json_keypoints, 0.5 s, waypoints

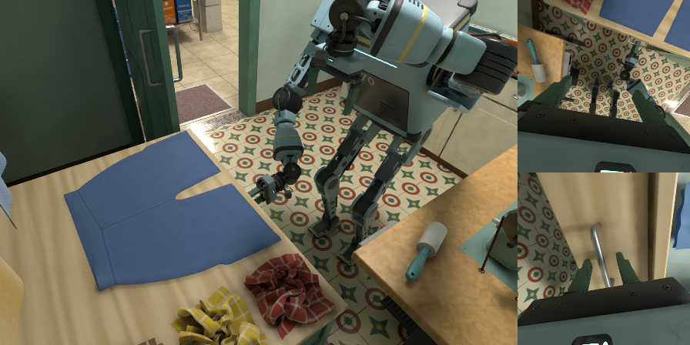R 622 -76 65, 97 -8 -21, 21 -2 98, 44. L 520 117 550, 1 0 -100, -1 -100 0, 110. Base. Camera 1137 569 974, -49 -55 -68, -77 63 4
{"right": {"points": [504.7, -66.7, 90.3, 614.8, -75.1, 33.3, 628.4, -76.4, 96.0]}, "left": {"points": [519.3, 116.9, 669.7, 519.8, 51.5, 549.9, 520.7, 181.5, 549.5]}, "base": [0.0, 0.0, 0.000]}

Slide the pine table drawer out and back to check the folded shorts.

{"right": {"points": [513.4, -67.2, 88.5, 623.4, -75.5, 31.4, 637.2, -76.8, 94.1]}, "base": [0.1, 0.0, 0.000]}
